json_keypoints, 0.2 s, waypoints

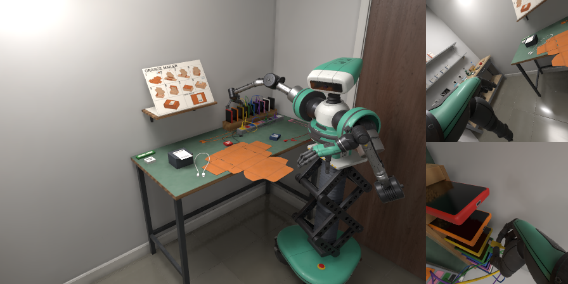R 201 -856 1034, -81 -17 -56, 25 -96 -8, 2, tips 18 35 106, 18 59 107, 6 46 63, -10 43 56, -22 41 51. L 370 341 1129, 24 -13 -96, -84 46 -27, 96, tips 15 12 123, 21 -106 124, 4 -106 125, -13 -107 122, -28 -104 102. Base. Camera 1070 1267 1763, -26 -87 -42, -95 30 -4
{"right": {"points": [298.6, -835.6, 1101.3, 198.5, -844.9, 1034.8, 204.1, -866.3, 1033.1], "thumb": [18.0, 35.0, 106.3], "index": [18.3, 58.8, 107.5], "middle": [6.4, 45.5, 63.1], "ring": [-10.4, 43.2, 56.3], "little": [-21.6, 41.4, 51.5]}, "left": {"points": [341.8, 357.3, 1244.2, 321.1, 368.2, 1113.0, 419.1, 314.6, 1144.4], "thumb": [15.1, 12.0, 123.1], "index": [21.1, -105.7, 124.2], "middle": [4.0, -106.2, 125.3], "ring": [-12.5, -106.9, 121.5], "little": [-28.1, -104.4, 102.2]}, "base": [0.0, 0.0, 0.000]}

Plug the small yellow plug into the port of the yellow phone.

{"right": {"points": [297.6, -836.0, 1098.2, 198.0, -846.4, 1031.3, 203.0, -865.7, 1029.8], "thumb": [18.2, 39.8, 104.3], "index": [19.2, 54.8, 105.5], "middle": [6.4, 45.5, 63.2], "ring": [-10.6, 43.3, 56.0], "little": [-21.5, 41.4, 51.1]}, "left": {"points": [341.4, 357.5, 1244.3, 320.8, 368.4, 1113.0, 418.7, 314.8, 1144.5]}, "base": [0.0, -0.1, 0.000]}
